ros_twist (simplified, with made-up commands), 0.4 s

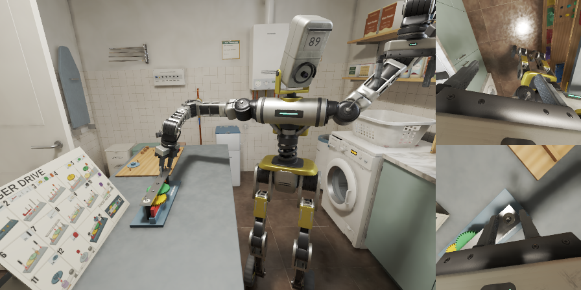R 342 -514 102, -4 -29 -96, -99 14 0, 42. L 229 332 465, 0 0 -100, 0 -100 0, 110. Base. Camera 1071 85 507, -87 -39 -32, -40 92 -3

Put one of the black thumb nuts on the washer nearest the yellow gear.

right_twist: {linear: {x: -0.022, y: -0.012, z: 0.037}, angular: {x: 0.01, y: 0.00, z: -0.08}}
right_gripper: {position: 0.042}
left_twist: {linear: {x: 0.000, y: 0.000, z: 0.000}, angular: {x: 0.00, y: 0.00, z: 0.00}}
left_gripper: {position: 0.110}
cmd_vel: {linear: {x: 0.000, y: 0.000}, angular: {z: 0.000}}
